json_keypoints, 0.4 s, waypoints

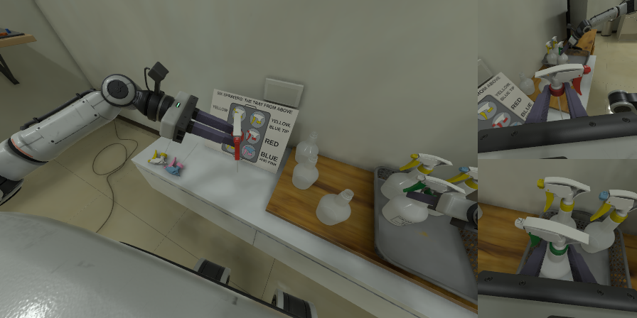R 569 -452 531, 70 -5 -71, -8 -100 -1, 48. L 443 135 725, 26 -87 -43, -96 -29 1, 32. Base. Camera 145 25 994, 63 21 -74, 32 -95 0
{"right": {"points": [484.9, -446.0, 616.8, 571.4, -418.6, 531.3, 565.9, -486.0, 530.9]}, "left": {"points": [412.5, 239.0, 777.2, 418.2, 127.7, 725.6, 468.3, 142.7, 725.3]}, "base": [0.0, 0.0, 0.000]}

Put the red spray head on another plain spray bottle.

{"right": {"points": [466.9, -443.8, 635.0, 554.0, -417.3, 549.9, 548.4, -484.7, 550.0]}, "left": {"points": [412.1, 238.9, 777.4, 422.8, 129.1, 725.6, 463.6, 141.3, 725.7]}}
